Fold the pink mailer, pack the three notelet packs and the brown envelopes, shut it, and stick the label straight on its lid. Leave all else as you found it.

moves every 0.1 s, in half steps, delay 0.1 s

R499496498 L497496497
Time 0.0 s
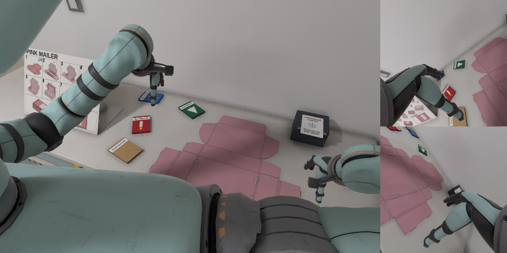C542 R575633341500600500511500599081t513490603i518589604m503590605e593545262 L474598395500600500489500401081t513510603i518411604m503411605e411594352

R492494512502496501500t500506501i500494501m500494500 L493502504501504498500t500494501i500506501m500506500e486494506
R479490535502490501500t500511501i500489501m500488500 L485510514502510499500t500489501i500511501m500512500e466492509
R464484566504482499500t500511501i500488501m500488500 L473518527505518497500t500489501i500512501m500512500
R450478591508474500500t500512500i500489500m500488500 L462524537505526497500t500488500i500511500m500512500
R439474605508470502500t500511500i500489500m500488500 L454526541507530496500t500489500i500511500m500512500
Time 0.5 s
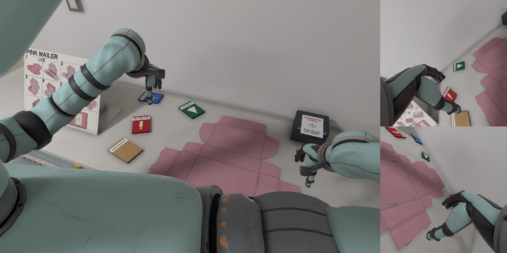C542 R570631352499600502501498600065t513500605i518577606m503578605e594554265 L470601400501600502478502402065t513500605i518423606m503422605e405594353

R438472609508470502500t500512500i500489500m500488500 L454526543507530496500t500488500i500511500m500512500
R438472609510470503500t500505500i500498500m500499500 L454526543507530496500t500495500i500502500m500501500
R439472607510470503500t501516498i500491499m500495499 L454528541507530496500t501484498i500509499m500505499
R441472608510472501500t500503500i500497500m500496500 L454528541508530494500t500497500i500503500m500504500
R441472608510472501500t500502500m500498500 L454526541508530494500t500498500m500502500
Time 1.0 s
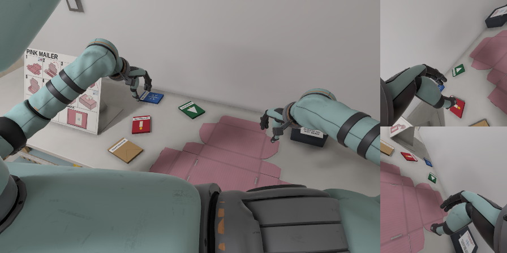C542 R553625383496600508472491596037t513517604i518565605m503567605e591574287 L458610413505600508451510413037t513483604i518435605m503433605e389596350

R441474608510470503500t501512497i500490498m500493499 L454526541506530495500t501488497i500510498m500507499
R443474608510472503500t500498500i500500499m500499500 L454528543507530496500t500502500i500500499m500501500
R450476591510476501500i500502500 L460524536507526496500i500498500
R463480568508482500500 L469516526505518497500
R478488539504490501500 L481508513502512499500
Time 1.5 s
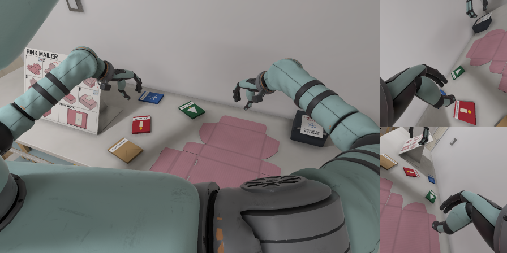C542 R538619411491599513448484584033t513517604i518563605m503563605e577582315 L447618424512599511431516430033t513483604i518437605m503437605e381596348

R492494512 L493500502
L499496498502500501500
L501496496
R502498499502500499500
R500498500
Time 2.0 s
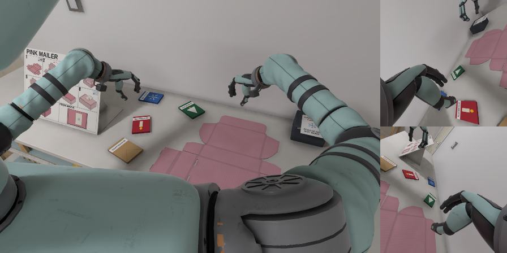C542 R536618415490599514446483582036t513515604i518564605m503564605e573582320 L446618425513598512428517432036t513485604i518436605m503437605e380596348

hold
hold
hold
hold
L499496496
R499492496 L497494495
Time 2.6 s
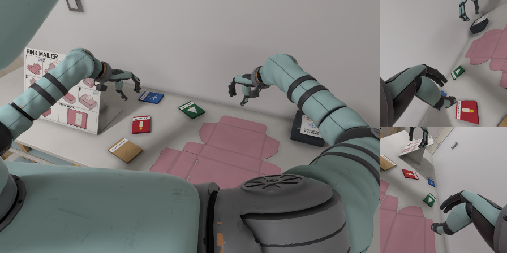C542 R536618415491598515445483582036t513515604i518564605m503564605e573582320 L446618426513598512428517432036t513485604i518436605m503437605e381596348

L497494495
hold
hold
hold
B497500491
B492500475
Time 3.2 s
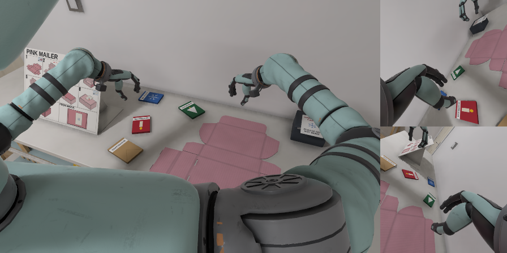C542 R537618415491599514446483582036t513515604i518564605m503564605e573582320 L446618425513598512428517432036t513485604i518436605m503437605e380596348

B486500459
B482499447
B480499441
B480500441
B483500448
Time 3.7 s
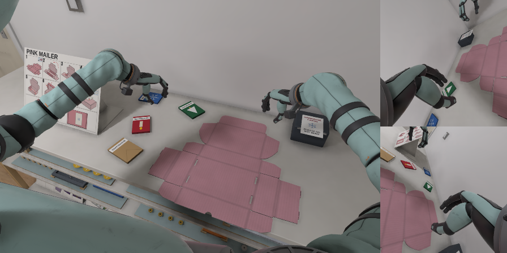C542 R561618388493598516462483591036t513515604i518564605m503564605e579582292 L474618415514598510417517447036t513485604i518436605m503437605e392596352

B487500461
B492500478
hold
R498498501
hold
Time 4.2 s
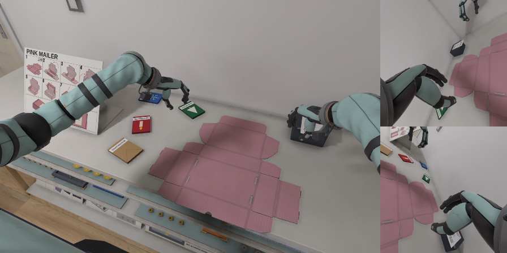C542 R571618373495598517471483594036t513515604i518564605m503564605e579582272 L487618409515598508412517455036t513485604i518436605m503437605e403596354

hold
hold
R497496495 L497496495
R497506497e496512505 L499506498e501504502
R498520499e498528506 L498520499e498516508
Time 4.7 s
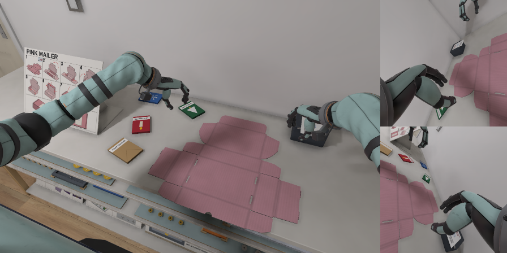C542 R571618373495598517471483594036t513515604i518564605m503564605e580582272 L487618409515598508412517455036t513485604i518436605m503437605e402596353

R499534502e502542507 L498534501e497530512
R499546502e503552505 L500546500e497540512
R498552499e501554504 L501552498e495544509
R497542497500500500500e503548503 L497542497e495540509
R497532495e505542504 L497534497498500499500e497538510
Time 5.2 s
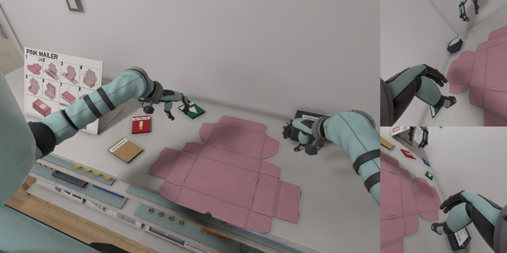C542 R571631374495599516471483594036t513515604i518564605m503564605e580594272 L487631409515599508412517455036t513485604i518436605m503437605e401605355

R499532498e507540506 L499534498e498538512
R499534498e507542506 L498534499e498538514
R498538499e507544506 L498536499e497540512
R498536499e507542506 L499536498e496538513
R499532498e509540505 L499534498e496536513
